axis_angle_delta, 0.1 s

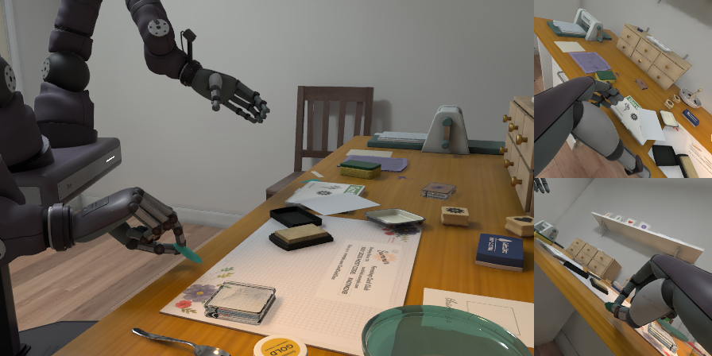R 445 -404 34, 75 24 -62, 59 19 79, 0, tips 15 36 140, 15 47 141, 7 35 74, -9 34 65, -22 33 57. L 527 -1 195, 46 -71 -53, -78 -61 13, 114, tips 15 24 137, 21 -109 141, 4 -109 141, -13 -110 136, -28 -111 118. Camera 585 -1088 307, 0 97 -24, 100 0 -1

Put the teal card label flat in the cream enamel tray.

right position: 0.1 0.0 0.2; thumb: 0.0 0.5 -0.1; index: 0.1 -0.5 -0.2; middle: 0.0 0.0 0.0; ring: 0.0 0.0 0.0; little: 0.0 0.0 0.0
left position: 0.0 0.0 0.0; rotation: -0.79 -0.61 -0.02 0.1
